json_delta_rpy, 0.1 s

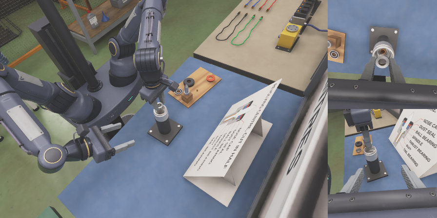R 467 -184 244, 24 86 -45, 96 -27 0, 80. L 462 5 201, 0 1 -100, 0 -100 -1, 28. Base. Camera 850 -328 832, -45 41 -79, 79 60 -14

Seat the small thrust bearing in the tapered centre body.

{"left": {"position": {"x": -0.6, "y": 0.5, "z": -1.7}, "grip": 0.19}}
